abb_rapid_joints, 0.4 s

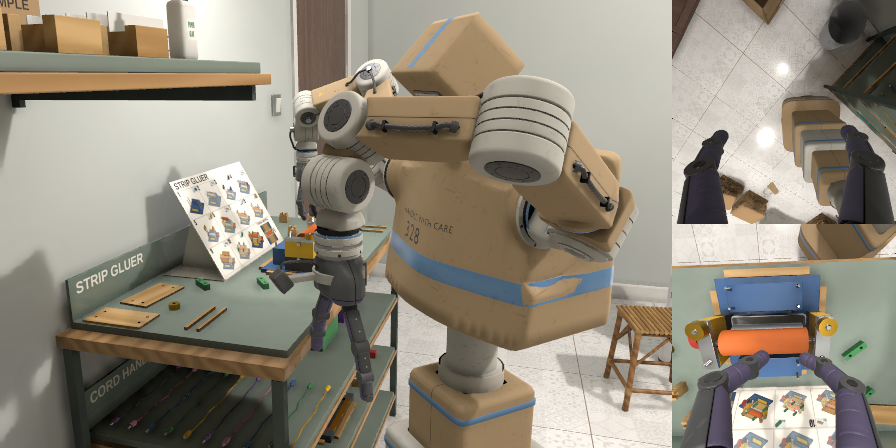R joints 31 138 -63 100 -60 36 29, 71 -664 980, 0 0 -100, 73 69 0, 34, tips 0 -25 146, 0 25 146. L joints 125 27 -106 101 -84 29 -109, 391 219 995, 0 0 -100, 0 -100 0, 126, tips 0 75 146, 0 -74 147. Torso joints 443. Base. Camera 689 853 1354, -41 -88 -24, -91 42 -1
T_ROB_R: MoveAbsJ [31.0,138.2,-63.1,99.7,-59.5,36.4,29.4], vmax, fine, tool0;
T_ROB_R: g_MoveTo 33.8;
T_ROB_R: Set_thumb [0.0,-25.2,146.1];
T_ROB_R: Set_index [0.0,25.2,146.2];
T_ROB_L: MoveAbsJ [125.1,26.5,-106.4,100.6,-83.9,28.6,-108.6], vmax, fine, tool0;
T_ROB_L: g_MoveTo 126.1;
T_ROB_L: Set_thumb [0.0,74.6,146.0];
T_ROB_L: Set_index [0.0,-74.0,146.6];
Set_torso [443.0];
Set_base [0.0,0.0,0.0];

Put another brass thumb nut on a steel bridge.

T_ROB_R: MoveAbsJ [22.6,137.4,-68.3,89.6,-50.9,43.6,-7.9], vmax, fine, tool0;
T_ROB_R: g_MoveTo 34.9;
T_ROB_R: Set_thumb [0.0,-26.2,146.1];
T_ROB_R: Set_index [0.0,25.0,146.1];
Set_base [0.1,0.0,0.0];
